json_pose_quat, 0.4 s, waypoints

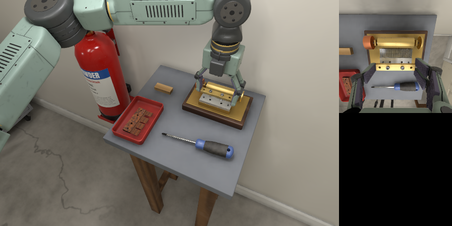R 556 -476 90, 0 0 -100, -39 -92 0, 92. Base. Camera 116 -397 547, 62 8 -78, 7 -100 -5
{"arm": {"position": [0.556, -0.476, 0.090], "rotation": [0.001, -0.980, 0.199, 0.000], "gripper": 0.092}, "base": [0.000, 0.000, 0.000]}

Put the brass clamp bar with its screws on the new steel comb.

{"arm": {"position": [0.556, -0.477, 0.077], "rotation": [0.001, -0.980, 0.199, -0.001], "gripper": 0.082}}
